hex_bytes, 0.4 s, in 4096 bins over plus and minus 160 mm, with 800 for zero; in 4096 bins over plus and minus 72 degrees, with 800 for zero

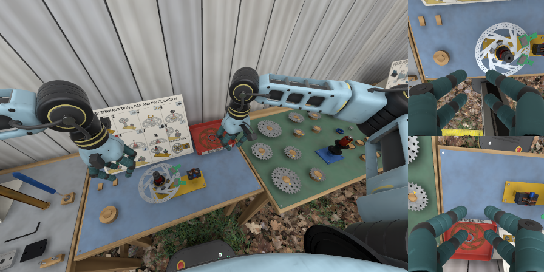R 98 406 323, 0 100 0, -92 0 -40, 21, tips 19 -19 131, 19 19 131, -19 19 131, -19 -19 131. L -236 372 196, -2 100 -1, 97 2 26, 24, tips 19 20 131, 19 -20 131, -19 -20 131, -19 20 131. Base. Camera 1403, 0 76 66, 100 0 0

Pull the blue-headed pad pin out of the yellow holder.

8017FB801800800800CDB8008008008008008008008008008008008007BBCEDA798047FE7CEC97800800800800800800800800800800800800800800800
